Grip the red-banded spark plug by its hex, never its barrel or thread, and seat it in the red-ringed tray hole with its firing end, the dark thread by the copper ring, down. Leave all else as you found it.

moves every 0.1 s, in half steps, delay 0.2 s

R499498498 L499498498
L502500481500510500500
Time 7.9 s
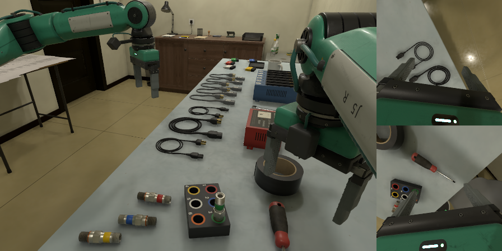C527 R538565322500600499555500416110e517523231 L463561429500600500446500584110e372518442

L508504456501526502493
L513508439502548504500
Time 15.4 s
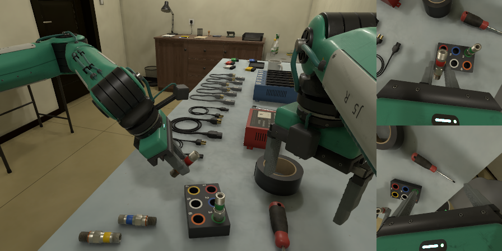C527 R538565321499600499555500416110e517522232 L495580358555582516510513401024e411530425

L529494502504490461500
L528498502504490461500
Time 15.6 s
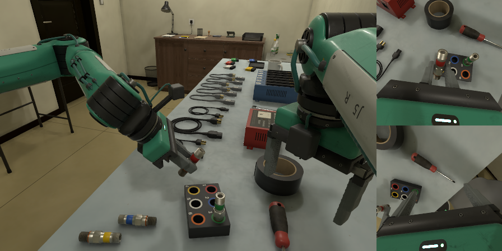C527 R539565321499600499555500416110e517522232 L499579358565574519516512402024e412532425

L525500501504490461500
L523502502505488460500
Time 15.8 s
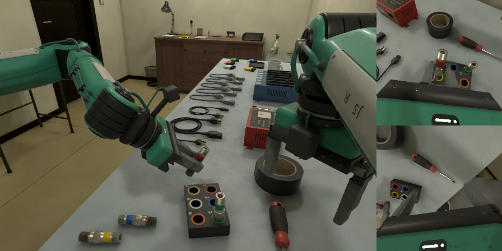C527 R538565321499600499555500416110e517522232 L502579358574564523521510403024e412535425

L520506504505488460500
L515510504504490465500
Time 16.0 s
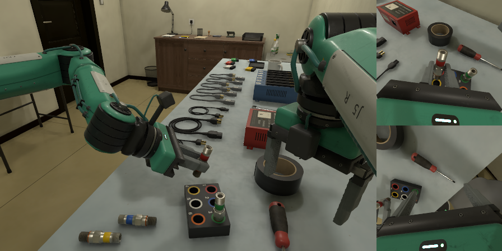C527 R539565321499600499555500416110e517522232 L505579359581553526526508404024e413539424

L512512501503492470500
L507518501503496479500
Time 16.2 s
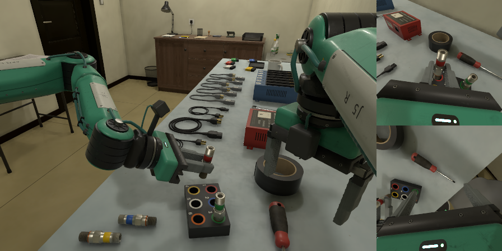C527 R539565321499600499555500416110e517522232 L507580359586540531531506405024e415544422

L504524500501498488500
L501516502
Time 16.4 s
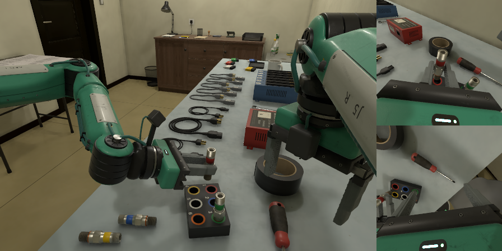C527 R539565321499600499555500416110e517522232 L509581359589530534534503406024e416548421

hold
hold
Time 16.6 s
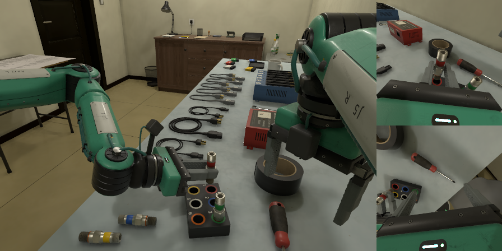C527 R539565321499600499555500416110e517522232 L510583359590526534535502406024e416551420

hold
L500498500
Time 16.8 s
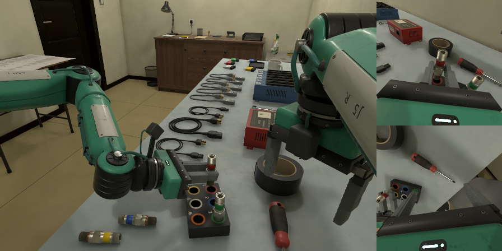C527 R539565321499600499555500416110e517522231 L510585359590526534535502406024e416552420

L503502501
L504506500
L503508501498500501500
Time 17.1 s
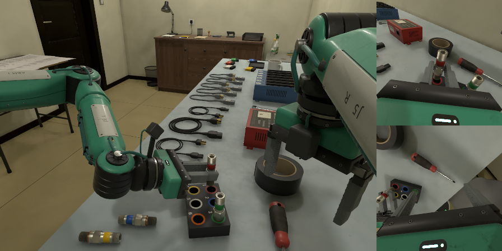C527 R539565321499600499555500416110e517522231 L510585359590526534535502406024e416552420

L502508499
L500508500
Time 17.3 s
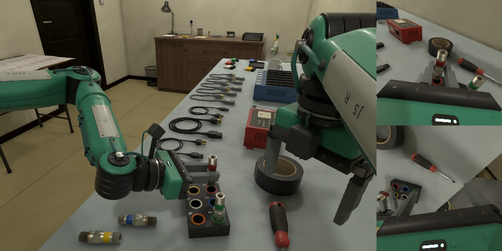C527 R539565321499600499555500416110e517522231 L511585359590526535535502406024e416552420

L498510501
L498510501498500501500
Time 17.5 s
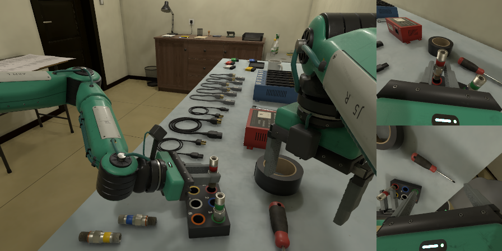C527 R539565321499600499555500416110e517522232 L511586359590527534535501406024e417553420

L498510501
L497508499
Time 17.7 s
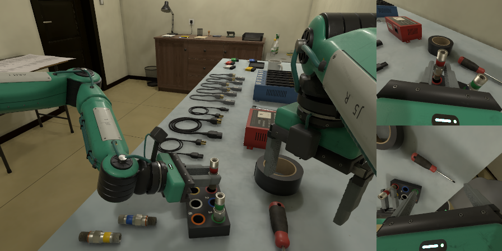C527 R539565321499600499555500416110e517522232 L511588359590527534535501406024e417554419

L497512499
L498498501
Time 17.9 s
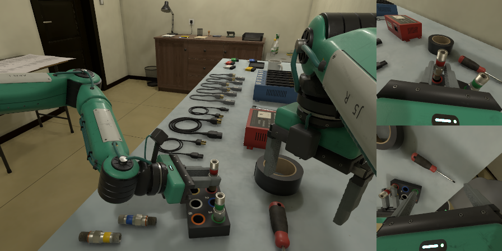C527 R538565321499600499555500416110e517522232 L511588359590527534535501406024e416554419

hold
hold
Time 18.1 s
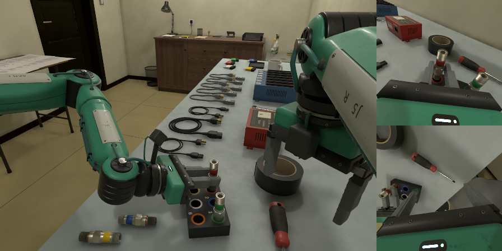C527 R538565321500600499555500416110e517522232 L511589359590526534536501407024e416555419

hold
hold
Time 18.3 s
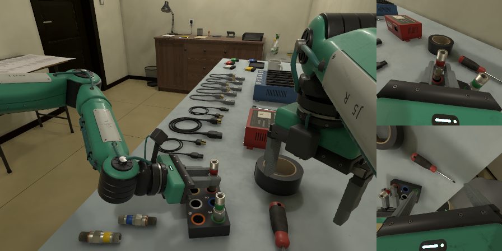C527 R539565321499600499555500416110e517523232 L512589359590527534535501406024e416554419

hold
L496496500
L495494498499500498500
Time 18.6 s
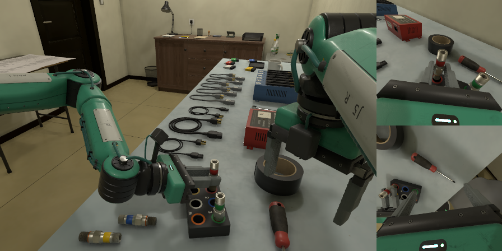C527 R539565321499600499555500416110e517523232 L511589359590527534535501406024e416554419

L495492498
L492494497500500496500
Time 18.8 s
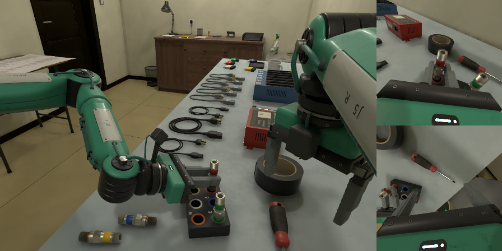C527 R539565321499600499555500416110e517522232 L511588359590527534535501406024e416554420

hold
L496502500
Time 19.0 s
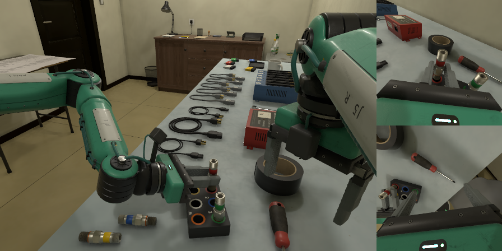C527 R539565321499600499555500416110e517522232 L511588359590527534535500406024e416554420

L498504501
L497508499
